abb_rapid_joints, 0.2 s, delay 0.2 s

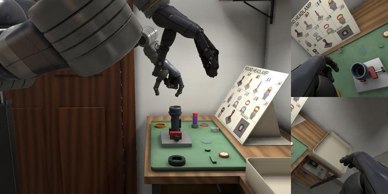R joints 41 103 -55 112 79 -105 67, 433 -130 316, 0 0 -100, 100 0 0, 96, tips 15 -12 123, 21 106 124, 4 106 125, -13 107 122, -28 104 102. L joints 74 94 -77 115 73 -87 55, 431 312 185, -16 2 -99, -95 -27 15, 44, tips 15 -5 122, 15 -86 120, 6 -43 74, -10 -40 66, -22 -39 59. Torso joints 544. Base. Camera 357 -712 372, -1 98 -19, 100 1 -2
T_ROB_R: MoveAbsJ [41.5,102.7,-54.7,111.6,79.3,-105.5,66.6], vmax, fine, tool0;
T_ROB_R: g_MoveTo 96.0;
T_ROB_R: Set_thumb [14.9,-12.0,123.1];
T_ROB_R: Set_index [21.1,105.7,124.2];
T_ROB_R: Set_middle [3.9,106.3,125.3];
T_ROB_R: Set_ring [-12.5,106.7,121.6];
T_ROB_R: Set_little [-28.2,104.4,102.2];
T_ROB_L: MoveAbsJ [74.4,93.6,-77.2,115.2,73.1,-86.6,54.6], vmax, fine, tool0;
T_ROB_L: g_MoveTo 44.3;
T_ROB_L: Set_thumb [15.2,-5.4,121.6];
T_ROB_L: Set_index [15.4,-85.9,120.3];
T_ROB_L: Set_middle [6.0,-43.4,74.2];
T_ROB_L: Set_ring [-9.6,-40.4,66.2];
T_ROB_L: Set_little [-21.7,-39.0,59.1];
Set_torso [544.2];
Set_base [0.0,0.0,0.0];

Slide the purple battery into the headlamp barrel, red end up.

T_ROB_R: MoveAbsJ [41.4,103.0,-54.4,111.3,79.6,-105.7,66.4], vmax, fine, tool0;
T_ROB_L: MoveAbsJ [76.3,89.1,-81.0,107.2,68.8,-77.6,43.3], vmax, fine, tool0;
T_ROB_L: g_MoveTo 18.8;
T_ROB_L: Set_thumb [17.0,-23.8,106.5];
T_ROB_L: Set_index [17.3,-69.5,107.5];
T_ROB_L: Set_middle [6.0,-43.4,74.3];
T_ROB_L: Set_little [-21.3,-38.6,58.8];
Set_torso [541.8];
